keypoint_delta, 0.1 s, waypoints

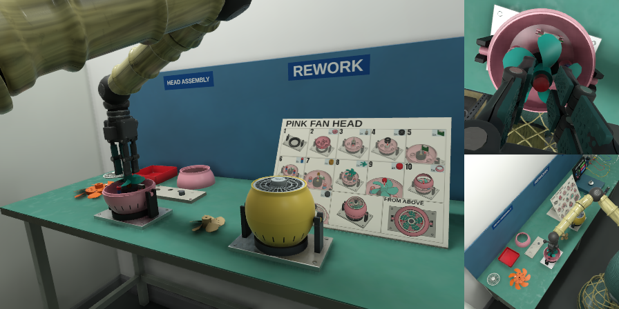R -332 211 877, 0 100 0, 87 0 -50, 26. Base. Camera 366, -1 21 98, 100 7 0

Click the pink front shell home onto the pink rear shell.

R550460480474500502526500498
